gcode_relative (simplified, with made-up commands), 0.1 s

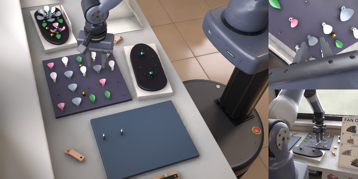R 580 -110 44, 0 0 -100, 84 -55 0, 36. Base. Camera 863 580 815, -35 -53 -77, -88 47 7

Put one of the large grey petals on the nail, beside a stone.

G91 G1 X0.1 Y-0.8 Z-5.1
